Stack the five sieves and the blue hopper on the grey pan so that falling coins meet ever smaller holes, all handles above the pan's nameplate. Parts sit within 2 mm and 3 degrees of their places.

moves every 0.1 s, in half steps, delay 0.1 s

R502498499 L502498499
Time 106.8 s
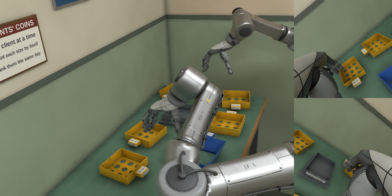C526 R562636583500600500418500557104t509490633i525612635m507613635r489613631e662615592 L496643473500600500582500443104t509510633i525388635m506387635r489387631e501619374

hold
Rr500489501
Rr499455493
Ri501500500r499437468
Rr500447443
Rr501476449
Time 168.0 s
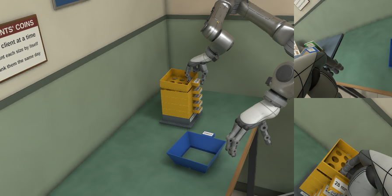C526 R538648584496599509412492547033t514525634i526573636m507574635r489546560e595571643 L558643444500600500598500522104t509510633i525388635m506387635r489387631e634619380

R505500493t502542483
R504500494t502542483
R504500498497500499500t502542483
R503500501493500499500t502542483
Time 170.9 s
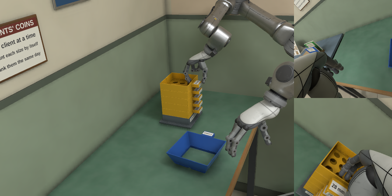C526 R538645584499600500412499548052t513517634i526585635m507585635r489544570e599572647 L558643444500600500598500522104t509510633i525388635m506387635r489387631e634619380

R505468461499510498500
R506482436499522498500
R508494406500542500500
R510506387502562499500
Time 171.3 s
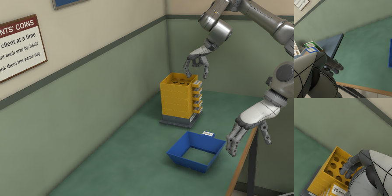C526 R538639577500600499416501555058t513514634i525588635m507588635r489544571e594567640 L558643444500600500598500522104t509510633i525388635m506387635r489387631e634619380

R511526386502572499500e407484332
R512548400500576500500
R510574414500580500500
R509594421500586500500
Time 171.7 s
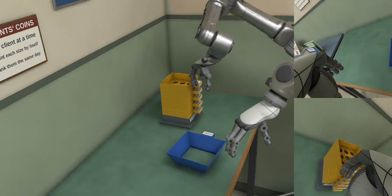C526 R539644554500600500452500588058t513514634i526588635m507588635r489544571e576564609 L557643443500600500598500522104t509510633i525388635m506387635r489387631e634619380

R506604425500590500500
R506602429498592501500e451592399
R507590440498586501500
R507574452498574501500
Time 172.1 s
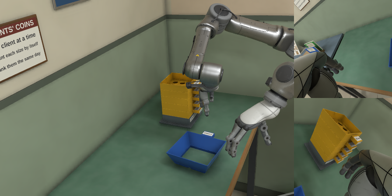C526 R540664538500600501514499599058t513514634i525588635m507588635r489544571e563580584 L557643443500600500598500522104t509510633i525388635m506387635r489387631e634618380

R505554466497556499500
R502538479496540500500
R502520490496520502500
R502506499498506501500
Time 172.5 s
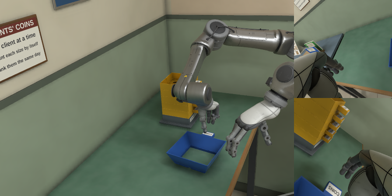C526 R541677529501600501555499584058t513514634i525588635m507588635r489544571e559594576 L558643443500600500598500522104t509510633i525388635m506387635r489387631e634618380

hold
hold
hold
hold
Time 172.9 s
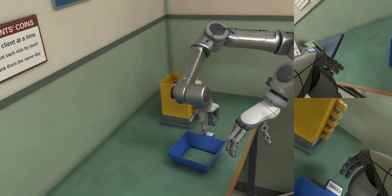C526 R541678529500600500557500582058t513514634i525588635m507588635r489544571e558594576 L558643443500600500598500522104t509510633i525388635m506387635r489387631e634618380

hold
R500496504
hold
R502498504
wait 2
R502512504
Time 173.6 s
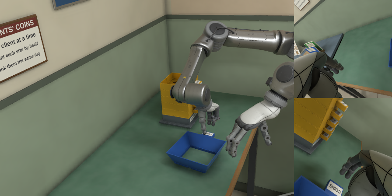C526 R541678529500600500557500582058t513514634i525588635m507588635r489544571e558594576 L558643443500600500598500522104t509510633i525388635m506387635r489387631e634618380

R502528504
R503538501
R503538501
R501532502
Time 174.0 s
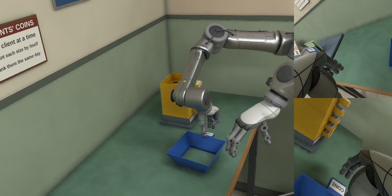C526 R541682529500600500557500582058t513514634i525588635m507588635r489544571e558597576 L558643443500600500598500522104t509510633i525388635m506387635r489387631e634618380

R502522504
R502510504
hold
hold
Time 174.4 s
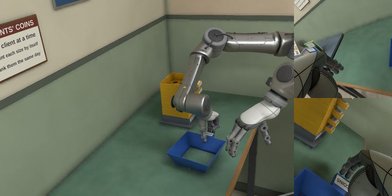C526 R541688529500600500557500582058t513514634i525588635m507588635r489544571e557601575 L558643443500600500598500522104t509510633i525388635m506387635r489387631e634618380

hold
Rt501504500i500497500m500497500
Rt501506500i500495500m500495500
Ri500495500
Rt501504500i500495500m500495500
Rt500503500i500495500m500495500
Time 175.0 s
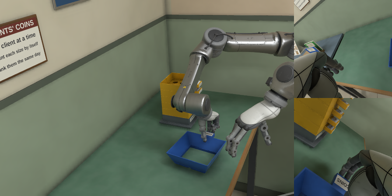C526 R541688529500600500557500582048t513519634i525584635m507584635r489544571e557601575 L558643443500600500598500522104t509510633i525388635m506387635r489387631e634618380

Rt500503500i500495500
Rt500503500i500496500m500495500
Rt501503500i500496500m500496500
Rt500499500i500501500m500495500
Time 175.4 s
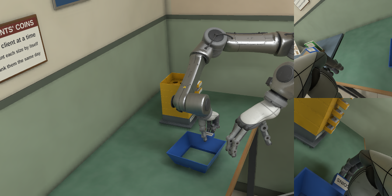C526 R541688529500600500557500582040t514522634i526578635m507578635r489544571e557601575 L558643443500600500598500522104t509510633i525388635m506387635r489387631e634618380

Rt500508499i500497500m500497499
Rt502525494i499489498m500490497r500500497
Rt504540486i498481495m499484493
R504488503t505542484i498480494m499481492r500500497
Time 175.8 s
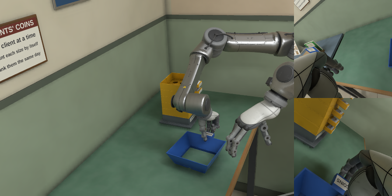C526 R541688529500600500557500582036t514524634i526576635m507576635r489544570e557601575 L558643443500600500598500522104t509510633i525388635m506387635r489387631e634618380

R504468503500502500500t505542483i497477493m499478491r500500497
R505442506500508500500t505541484r500500497
R510420511500518500500t505542483m499479492r500500497e508456520
R518402518498530501500t505543482i498479493r500501497e511446535
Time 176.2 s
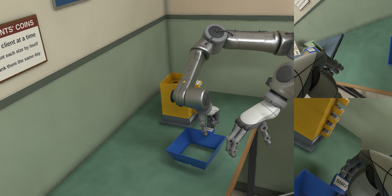C526 R542680530500600500560500580034t514524634i525575635m507575634r489544566e558597577 L558643443500600500598500522104t509510633i525388635m506387635r489387631e634618380

R523390524500542500500t505543482i498480494m499481493r500501497e514446549
R524382528500548500500t505543482r500501497e518448556
R521380532499554498500t505543482r500501497e521448559
R516380532499556498500t505543482
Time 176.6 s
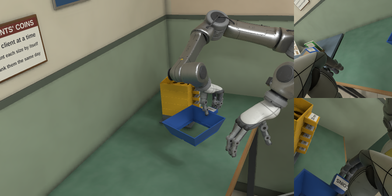C526 R546657534499600500581501559034t514525634i526575635m507575635r489545562e561585587 L558643443500600500598500522104t509510633i525388635m506387635r489387631e634618380

R512378532499556498500t505543482r500501498
R507388535499556498500t505543482
R500404540499558498500t505543482
R492428551500562500500t505543482
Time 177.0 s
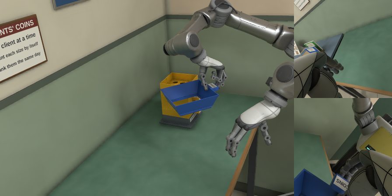C526 R548633541500600499597500522034t514525634i526575635m507575635r489546560e567574600 L558643443500600500598500522104t509510633i525388635m506387635r489387631e634619380

R483454567500566500500t505543482e532486576
R474476585500566500500t505543482
R467488602500562500500t505543482
R466496605500548500500t505543482
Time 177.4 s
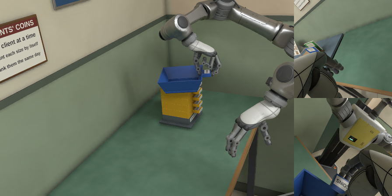C526 R544625555500600500597500476034t514525634i526575635m507575635r489546560e575571616 L558643443500600500598500522104t509510633i525388635m506387635r489387631e634619380

R470498599500534500500t505543482
R478498581500520500500t505543482
R485496559500512500500t505543482
R493496535503506501500t505543482
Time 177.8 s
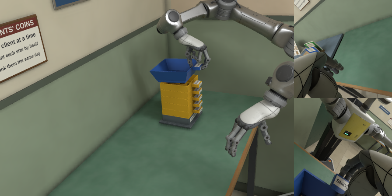C526 R538625575501600499589499455034t514525634i526575635m507575635r489546560e582574631 L558643444500600500598500522104t509510633i525388635m506387635r489387631e634619380

R498498514t505543482
Rt505543482e498494492
Rt505543482
Rt505543482
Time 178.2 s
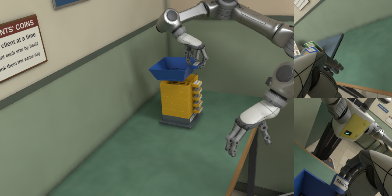C526 R537625578501600500588499453034t514525634i526575635m507575635r489546560e583574632 L558643444500600500598500522104t509510633i525388635m506387635r489387631e634619380

Rt505543482
Rt505543482
Rt505543482
R505498497t505543482
Rt505543482
R504496498t505543482
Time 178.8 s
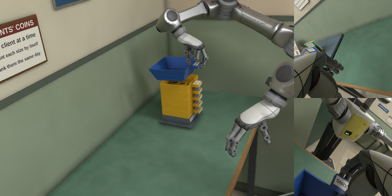C526 R537625578500600500588500453034t514525634i526575635m507575635r489546560e583574632 L558643444500600500598500522104t509510633i525388635m506387635r489387631e634619380

Rt505543482
Rt505543482
R504500500t505543482
R509506504500500504500t505543482
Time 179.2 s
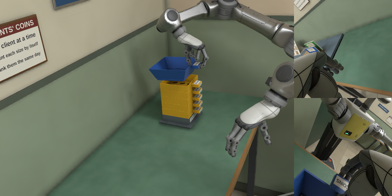C526 R537625577500600500588500453034t514525634i526575635m507575635r489546560e583574632 L558643444500600500598500522104t509510633i525388635m506387635r489387631e634619380

R516514510499500512500t505543482
R520518512500500513500t505543482
R520518512499500512500t505543482
R519518511501502511500t505543482
